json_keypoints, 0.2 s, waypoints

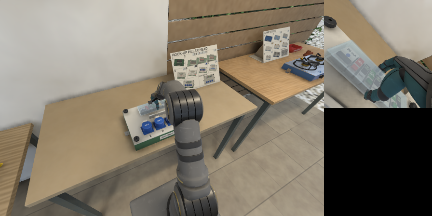R 591 -102 85, 0 0 -100, 100 -2 0, 53, tips 12 6 104, 18 71 105, 3 71 105. Base. Camera 11 124 666, 65 -30 -70, -43 -90 0
{"arm": {"points": [590.3, -101.8, 204.6, 554.4, -101.3, 84.4, 627.0, -102.6, 84.7], "thumb": [11.7, 5.7, 104.3], "index": [17.5, 70.6, 105.0], "middle": [2.7, 71.2, 105.0]}, "base": [0.0, 0.0, 0.000]}

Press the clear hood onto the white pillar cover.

{"arm": {"points": [589.4, -102.1, 203.2, 559.5, -101.3, 83.4, 618.0, -102.5, 83.1], "thumb": [14.8, 40.0, 97.3], "index": [16.7, 48.6, 101.5], "middle": [3.5, 59.1, 102.3]}, "base": [0.4, 0.9, 0.000]}
